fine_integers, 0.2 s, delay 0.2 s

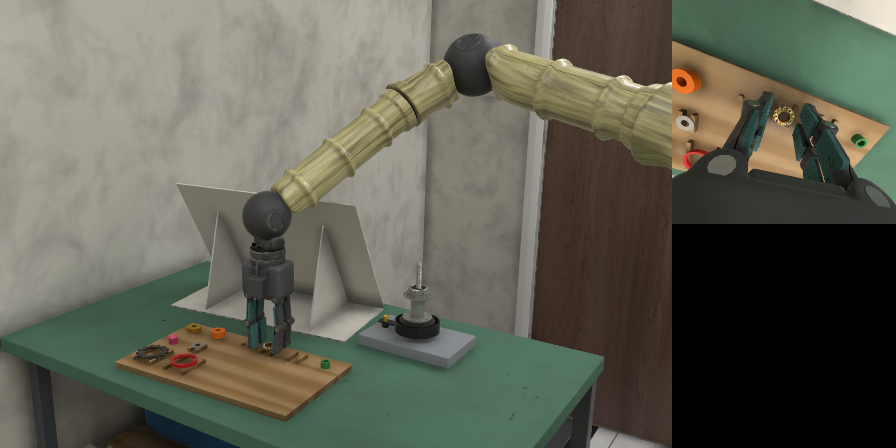R 778 -428 41, 0 1 -100, -92 40 0, 38. Base. Camera 602 861 614, 4 -96 -27, -100 -4 0
77816,-42753,4092,-17226,26219,65,3775,0,0,0

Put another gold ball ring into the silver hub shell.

77755,-42778,4024,-17220,26216,62,1972,0,0,4
